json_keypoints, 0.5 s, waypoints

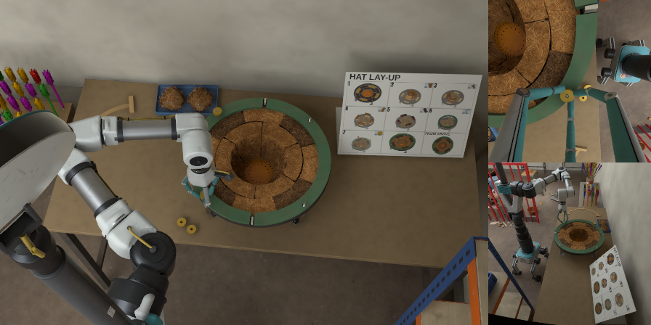R 40 -510 138, 1 0 -100, 44 90 0, 21, tips 0 -17 199, 5 11 197, -17 13 199. Base. Camera -336 156 1748, 17 -44 -88, -95 -31 -2
{"arm": {"points": [39.5, -510.2, 258.4, 31.2, -528.2, 138.4, 49.1, -491.8, 138.5], "thumb": [0.0, -16.9, 198.7], "index": [5.4, 10.8, 197.5], "middle": [-16.7, 12.8, 199.4]}, "base": [0.0, 0.0, 0.000]}

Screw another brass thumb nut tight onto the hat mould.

{"arm": {"points": [41.9, -511.8, 259.3, 33.0, -531.0, 139.3, 52.1, -492.9, 139.4], "thumb": [0.0, -18.1, 197.8], "index": [10.7, 6.1, 197.9], "middle": [-19.0, 15.1, 199.5]}, "base": [0.2, -0.1, 0.000]}
